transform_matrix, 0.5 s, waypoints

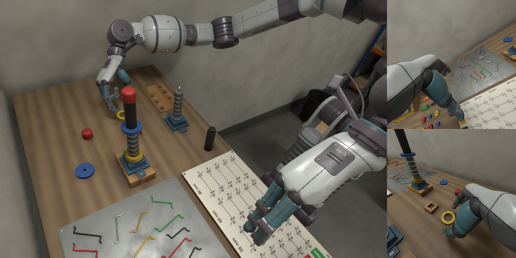R 641 -496 51, -15 48 -87, 95 30 0, 41, tips 21 16 154, 21 100 155, 9 54 92. L 584 143 255, 0 0 -100, -100 0 0, 119, tips 21 13 152, 30 -130 154, 6 -130 154. Base. Camera 875 216 644, -46 -56 -69, -83 55 11
right matrix: -0.262 0.953 -0.154 0.641 0.825 0.304 0.477 -0.496 0.501 -0.002 -0.865 0.051; gripper: 0.041; thumb: 0.021 0.016 0.154; index: 0.021 0.100 0.155; middle: 0.009 0.054 0.092
left matrix: 0.000 -1.000 0.000 0.584 -1.000 0.000 0.000 0.143 0.000 0.000 -1.000 0.255; gripper: 0.119; thumb: 0.021 0.013 0.152; index: 0.030 -0.130 0.154; middle: 0.006 -0.130 0.154
base: 0.000 0.000 0.000

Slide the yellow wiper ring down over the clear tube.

right matrix: -0.262 0.953 -0.154 0.649 0.825 0.304 0.476 -0.480 0.501 -0.002 -0.866 0.032; middle: 0.009 0.054 0.093
left matrix: 0.001 -1.000 0.000 0.584 -1.000 -0.001 0.000 0.143 0.000 0.000 -1.000 0.256
